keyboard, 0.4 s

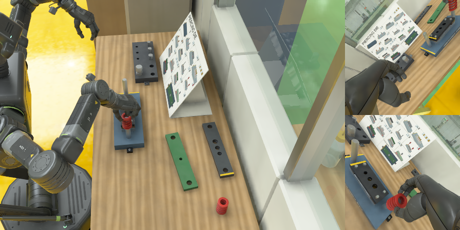R -162 1004 904, -1 100 0, 86 1 51, 31, tips 15 22 124, 24 68 125, 6 68 125, -10 43 56, -22 42 50. L -370 943 1331, 0 100 -1, -98 0 18, 32, tips 15 -23 124, 24 -70 125, 7 -70 125, -10 -40 66, -22 -39 60. Base. Camera 1163, 1 74 67, 100 -1 0

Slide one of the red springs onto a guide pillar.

R> f49 x15 L> x1
